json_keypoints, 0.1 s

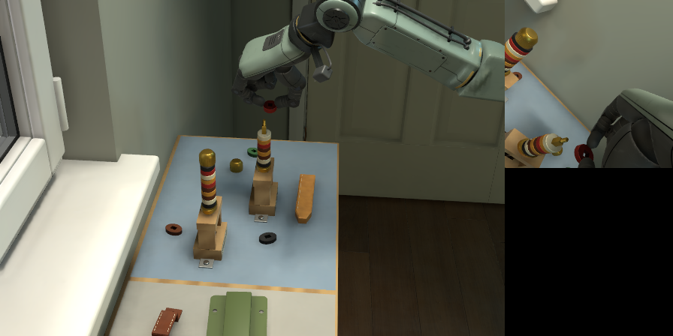R 516 85 192, 7 -35 -93, 98 20 -1, 8, tips 22 36 129, 24 72 132, 8 54 77, -13 51 68. Camera 33 1152 813, 37 -76 -54, -90 -43 0
{"arm": {"points": [508.1, 127.0, 304.2, 502.7, 81.7, 192.3, 529.9, 87.4, 192.2], "thumb": [22.4, 36.2, 129.4], "index": [23.8, 72.3, 131.6], "middle": [8.4, 53.8, 76.5], "ring": [-13.4, 51.4, 67.6]}}

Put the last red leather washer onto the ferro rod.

{"arm": {"points": [507.8, 131.2, 304.1, 506.3, 86.6, 192.2, 525.8, 90.8, 192.1], "thumb": [22.5, 41.2, 127.4], "index": [24.4, 67.3, 129.4], "middle": [8.4, 53.8, 76.8], "ring": [-13.3, 50.5, 68.1]}}
